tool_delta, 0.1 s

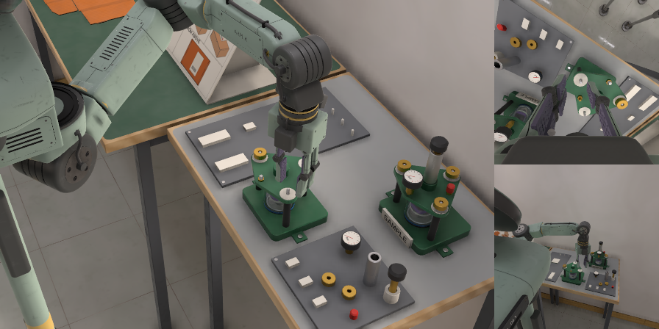R 88 861 866, 0 100 0, -84 0 55, 36. Base. Camera 1005, 1 69 72, 100 -1 0

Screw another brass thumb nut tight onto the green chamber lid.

R505488505500500482500
